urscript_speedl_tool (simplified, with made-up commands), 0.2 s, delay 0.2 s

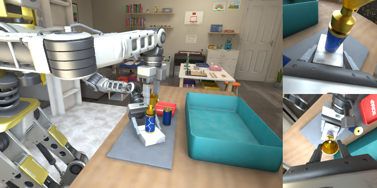R 40 216 564, 0 100 0, 60 0 80, 48. L 36 355 576, 31 56 -77, -92 0 -38, 80. Base. Camera 384, 1 33 94, 100 -2 0

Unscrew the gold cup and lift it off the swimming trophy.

right: speedl(in_tool([-0.004, -0.001, 0.000, -0.01, 0.03, -0.05]), a=5)
right: rq_move(71)
left: speedl(in_tool([0.000, 0.000, 0.000, 0.00, 0.00, 0.00]), a=5)
left: rq_move(94)
set_base([0.000, 0.000, 0.00])
